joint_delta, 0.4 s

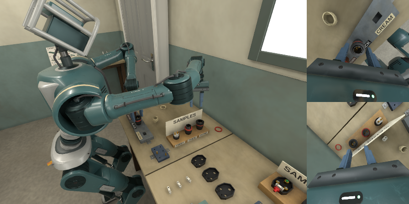R joints 100 23 -100 68 -84 102 -18, 545 -187 172, -12 -23 -97, -88 48 -1, 38. L joints 103 10 -111 123 -89 68 -137, 277 -2 73, 0 0 -100, -92 -38 0, 52. Torso joints 338. Base. Camera 103 -684 598, 33 79 -53, 90 -43 -8

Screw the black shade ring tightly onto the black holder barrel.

R499500500500499499500500 L499500498498501497994500 T501 B500500500
